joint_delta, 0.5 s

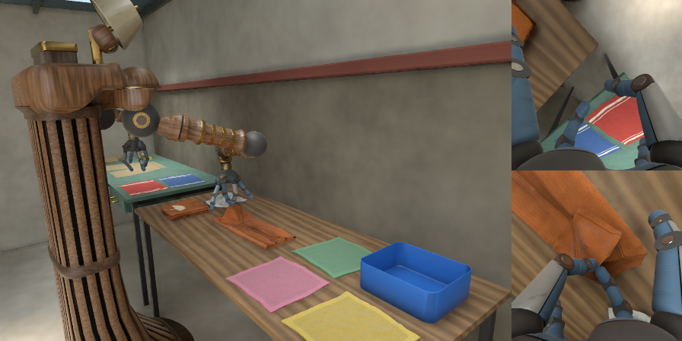R joints 20 74 -101 97 72 -92 -7, 606 -13 97, -2 -19 -98, 6 98 -19, 0, tips 0 -10 175, 116 0 177, 0 9 174, -129 0 171. L joints 107 110 -112 125 95 -61 8, 359 621 237, 0 0 -100, -100 9 0, 44, tips 0 32 179, 144 0 159, 0 -32 179, -146 0 158. Torso joints 381. Base. Camera -379 -1419 649, 62 75 -22, 77 -64 -4

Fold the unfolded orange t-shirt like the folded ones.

R479476489463478519493500t500511493i500500500m500481487r499500499 L500500500500500500500501t500500500i503500498m500500500r501500501
